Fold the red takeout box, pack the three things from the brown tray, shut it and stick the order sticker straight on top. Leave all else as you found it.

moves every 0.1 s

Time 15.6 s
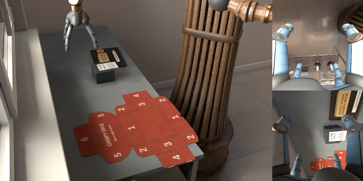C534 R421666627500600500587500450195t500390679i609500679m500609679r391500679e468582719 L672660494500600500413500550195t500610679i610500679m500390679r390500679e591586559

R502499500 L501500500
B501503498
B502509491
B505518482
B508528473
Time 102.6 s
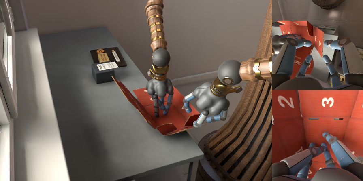C534 R528714533501600501593500463000t500527661i535505690m499534690r469503690e530593624 L564677476484591539590530468065t500542679i542500678m500457679r458500679e656564404

Rt500499500m500496499 L500499502
Rt500498501i502504500r497501500
Rt500499500m500495498
Rt500501499i502505500r499501499
L499500503t500502500i502500501m500499500r498500500
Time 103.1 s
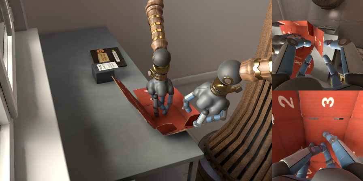C534 R528714533500600500593500462000t500526661i535505690m499532689r467503690e530593624 L564677476484591539590530468065t500542679i542500678m500457679r458500679e656564404

R502510504494500498500i501505500m500500499 L494504510495500498500t500507500i508500501m500493500r492500500
R501509506487501495500m500501500r498501501 L488508520489500495500t500513500i513500500m500487500r487500500
R499508508480501492500i500505500m500500499r502500500e509518551 L481511532483500493500t500516500i517500500m500484500r483500500e434504520
R499507509474501490500i500504500m500501500r502500500e516525562 L476514539479500492500t500517500i518500500m500483500r482500500e430527529
R499506509472501490500t500501499i503501501 L476518538479500492500e432539536
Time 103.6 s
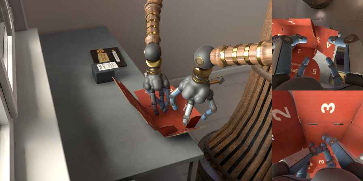C534 R528714535511597477591481464000t500527660i525511687m499533688r467504689e533598643 L556683487493598518592513462100t500561679i559500679m500441679r440500679e631567413

R499503508472501490500i507499502m500500501 L480520533481500493500e440542540
R499501506477501492500i510498503m500500501 L487523525486500495500e458541535
R499500504483501495500t500501500i511497503m500499500 L493525518491500497500e472532528
R501500501490501498500i512497503 L496527513494500498500e477522524
R502500500i511496503 L497527512495500499500e479518523
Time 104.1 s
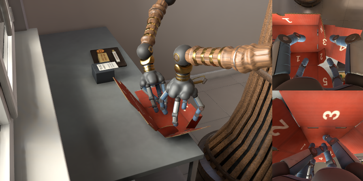C534 R527714537523580445587458474000t500528660i527512687m499534689r468504689e546612664 L549698500503600493592495461112t500566679i566500679m500435679r434500679e609585430

Ri510495503m500498500 L497525513496500499500e480516523
R501501500499500500500t500501499i510494503 L495520514496500499500
Ri511493503 L495517515495500498500r500499500
Ri512492503 L494514515495500498500
Ri512491504m500498500 L495513514496500499500
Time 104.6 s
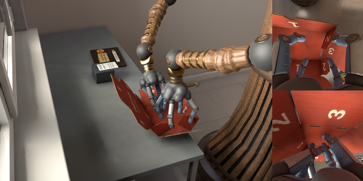C534 R527713537523580444586457474000t500528660i528509688m499535689r468504689e546613665 L546707508507599484592488463112t500567679i566500679m500435679r434502679e598592442

Ri513490504 L496513513497500499500t500499500r500497500
Ri515490504 L498514508498501499500r500496500
Ri515490503m500498500 L499515503499501500500t500499499
Ri519491503 L499515501499500500500r499495501e496507509
R502503499 L500514501r498495501e496506509
